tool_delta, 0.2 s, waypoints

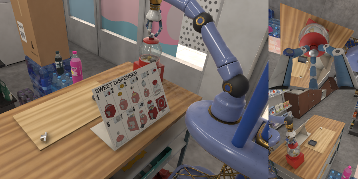R 131 426 1240, -1 100 2, 56 2 -83, 29, tips 0 -20 147, 21 12 146, -20 12 146. Base. Camera 766, 3 56 83, 100 -5 0

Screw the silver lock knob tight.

R500500499500499534480t500507496i486492494m513492494 B500500500
